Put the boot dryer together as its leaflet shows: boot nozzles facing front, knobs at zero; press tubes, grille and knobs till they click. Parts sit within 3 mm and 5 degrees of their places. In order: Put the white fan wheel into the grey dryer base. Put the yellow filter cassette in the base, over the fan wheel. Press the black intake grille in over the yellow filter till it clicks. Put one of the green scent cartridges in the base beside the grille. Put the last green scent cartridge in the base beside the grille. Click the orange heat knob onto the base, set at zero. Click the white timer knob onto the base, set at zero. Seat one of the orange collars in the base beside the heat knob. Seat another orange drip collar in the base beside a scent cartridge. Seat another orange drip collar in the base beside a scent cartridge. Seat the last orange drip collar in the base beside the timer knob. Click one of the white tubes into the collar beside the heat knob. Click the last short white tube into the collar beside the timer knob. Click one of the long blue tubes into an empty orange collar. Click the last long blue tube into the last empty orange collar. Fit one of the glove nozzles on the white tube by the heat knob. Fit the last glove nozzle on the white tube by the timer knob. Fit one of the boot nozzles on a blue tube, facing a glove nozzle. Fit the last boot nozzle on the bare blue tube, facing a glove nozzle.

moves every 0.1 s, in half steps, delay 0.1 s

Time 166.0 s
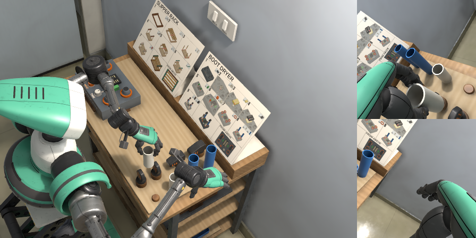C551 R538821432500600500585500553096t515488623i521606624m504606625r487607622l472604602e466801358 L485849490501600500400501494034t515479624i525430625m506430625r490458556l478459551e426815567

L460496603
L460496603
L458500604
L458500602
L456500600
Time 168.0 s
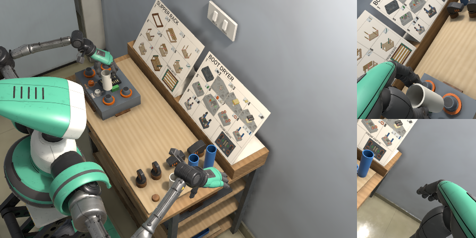C551 R538821432500600500585500553096t515488623i521606624m504606625r487607622l472604602e466801358 L432848593500600499400500495034t515479624i525430625m506430625r490457556l478458551e328814572

L436500588
L436500588
L436502588
L437506584
L448516571
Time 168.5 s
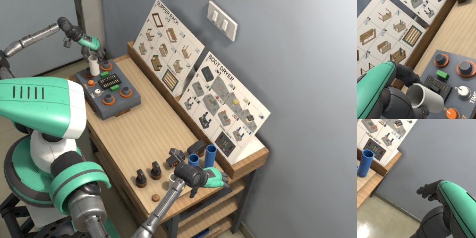C551 R538821432500600500585500553096t515488623i521606624m504606625r487607622l472604602e466801358 L415848617500600500400500495034t515479624i525430625m506431625r490457556l478458551e325813569

L458524555
L476528535
L490528515
L498518504
hold
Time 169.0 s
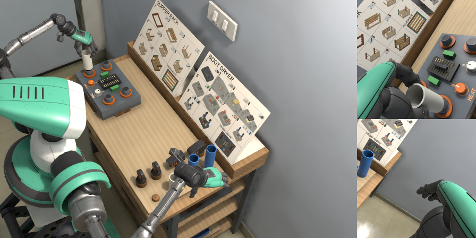C551 R538821432500600500585500553096t515488623i521606624m504606625r487607622l472604602e466801358 L406854629500600500400500495034t515479624i525430625m506430625r490457556l478458551e326813570

hold
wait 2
L500502500498500500500
L500504500
L500508500
L500510500
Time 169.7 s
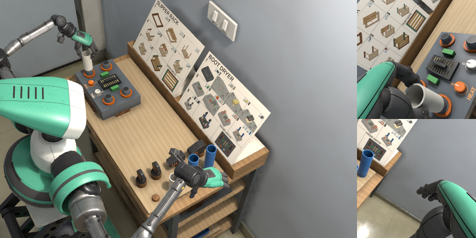C551 R538821432500600500585500553096t515488623i521606624m504606625r487607622l472604602e466801358 L406855629500600499400500495034t515479624i525430625m506430625r490457556l478458551e326813570

L500516500
L500520500
L500524500
L500524500
L500520500
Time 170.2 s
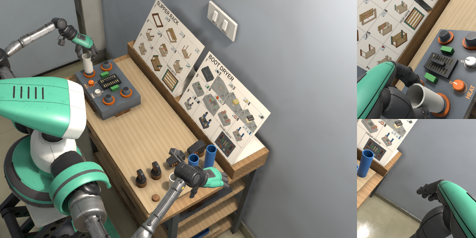C551 R538821432500600500585500553096t515488623i521606624m504606625r487607622l472604602e466801358 L406860629499600499400499495034t515479624i525430625m506431625r490457556l478458551e326814570

L498518498
L498516500
L500516500
L500522500
L500526500
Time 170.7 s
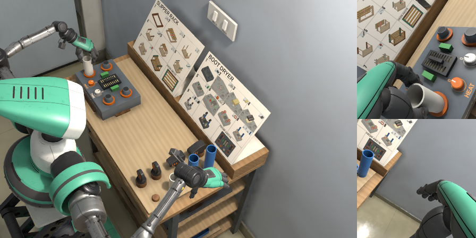C551 R538821431500600500585500553096t515488623i521606624m504606625r487607622l472604602e466801358 L406864629500600499400500495034t515480624i525430625m506431625r490457556l478458551e326813570

L498526502
L500522500
L498512500
L498502500e498508498
L500496500
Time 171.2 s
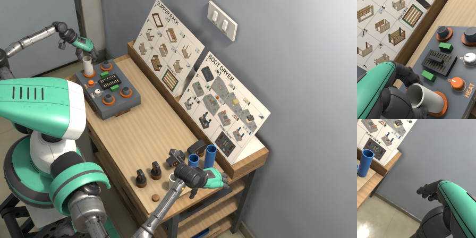C551 R538821431500600500585500553096t515488623i521606624m504606625r487607622l472604602e466801358 L406864630500600500400500495034t515480624i525430625m506431625r490457556l478458551e326814570

L500492498
hold
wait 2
L500496500t501482496i498509498m500508497
L500500500t501500500i500501500m500501500
Lt500501500i500499500m500499500
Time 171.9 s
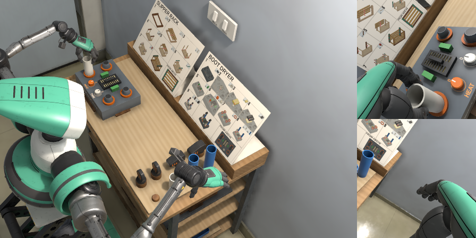C551 R538821432500600500585500553096t515488623i521606624m504606625r487607622l472604602e466801358 L406864630500600499400500495035t515480624i524429625m506430625r490457556l478458551e326814570

Lt500501500i500498500m500498500
Lt500501500i500498500m500498500
L500496498t500502500i500498500m500498500
L500484498t500507500i500492500m500492500r500502504l501502502
L500468500t500511500i500487500m500487500l500501503
L500448500t500511500i499487500m500486500r500502507l501502505
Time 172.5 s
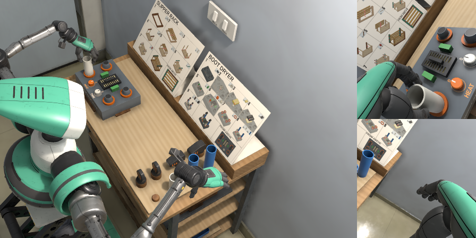C551 R538821432500600500585500553096t515488623i521606624m504606625r487607622l472604602e466801358 L406862629500600499400500495044t515484625i525425626m506426626r490457556l478458551e326814570

L502430496t500507500r500500504l500501504
L505414489r500500504
L512402478r500500502l500500502
L522402461r500500502
L530412444r500500502l500500502
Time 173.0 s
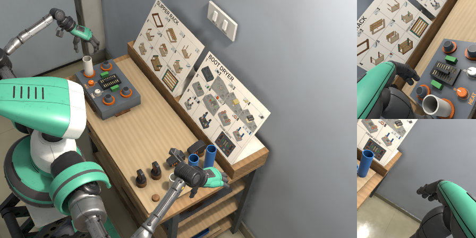C551 R538821432500600499585500553096t515488623i521606624m504606625r487607622l472604602e466801358 L407843627500600499400500495068t515495625i524412626m506412626r490459563l478460557e327814571

L538430427t500499500
L544450414r500501501l501500501
L549470406r500501501
L553486401l501501501e504502503
L553498401e502508504
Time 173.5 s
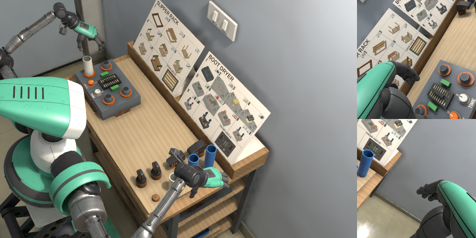C551 R538821432500600499585500553096t515488623i521606624m504606625r487607622l472604602e466801358 L417826608499600500400499495067t515494625i524412626m506412626r490460566l479460559e328813572

L553508401
L553514401
L553518401
L555518403
L557518405500502498500
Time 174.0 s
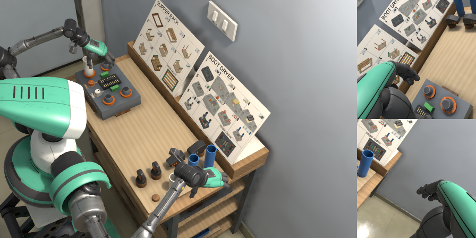C551 R538821432500600500585500553096t515488623i521606624m504606625r487607622l472604602e466801358 L431828581499600500400499495067t515494625i524412626m506412626r490460566l479461560e331813574

L559520404
L559520404
L559520406
L562520408e599508539
L564520410e610502531
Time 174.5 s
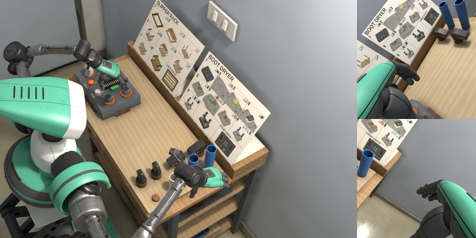C551 R538821432500600499585500553096t515488623i521606624m504606625r487607622l472604602e466801358 L446834556500600500400500495067t515494625i524412626m506412626r490460566l479461560e348815584

L566518410
L566518410
L568520411
L570518413
L572518415e624496475
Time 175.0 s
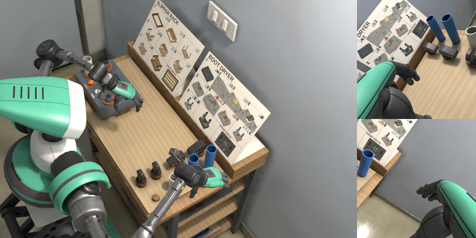C551 R538821432500600499585500553096t515488623i521606624m504606625r487607622l472604602e466801358 L464839532500600500400500495067t515494625i524412626m506412626r490460566l479461560e381816588

L572520415e617494466
L573520417e610496457
L573520419e603498448
L575520419e596498440
L575522419e587500435
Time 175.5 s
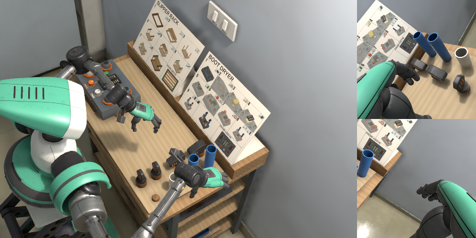C551 R538821432500600499585500553096t515488623i521606624m504606625r487607622l472604602e466801358 L483844510499600501400499495067t515494625i524412626m506412626r490460566l479461560e413816578

L575528421e579504432
L574534425
L572542427
L566554432
L559564439
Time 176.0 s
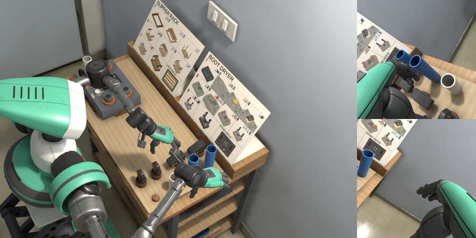C551 R538821432500600499585500553096t515488623i521606624m504606625r487607622l472604602e466801358 L503853489499600501400500495067t515494625i524412626m506412626r490460566l479461560e433817559

L545570454e528526450
L529568472e516524468
L515556488
L506542497
L500522502
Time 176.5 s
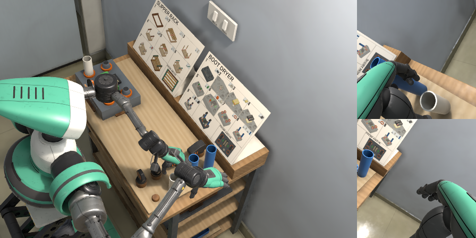C551 R538821432500600500585500553096t515488623i521606624m504606625r487607622l472604602e466801358 L513870477500600501400500495067t515494625i524412626m506412626r490460566l479461560e440824547

hold
hold
hold
L500510504t500496500i500504500m501505500
L498522504502498502500
